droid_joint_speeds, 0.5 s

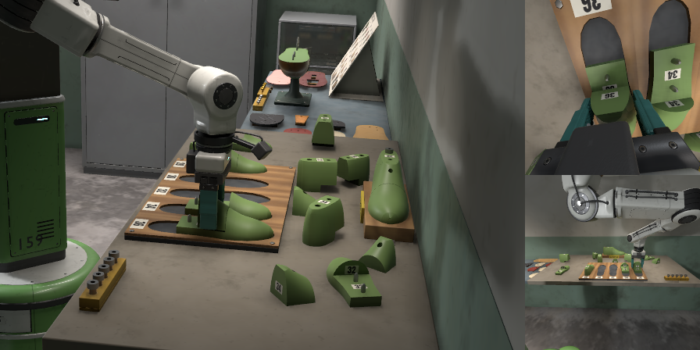R joints 51 91 -122 128 69 -64 -143, 729 8 43, 0 1 -100, -70 71 0, 64. Torso joints 473. Base. Camera 1842 -812 566, -73 61 -31, 63 78 5

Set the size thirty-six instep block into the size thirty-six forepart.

[0.00, 0.00, 0.00, 0.00, 0.00, 0.00, 0.00, 0.16, 0.000, 0.000, 0.000, 0.000]
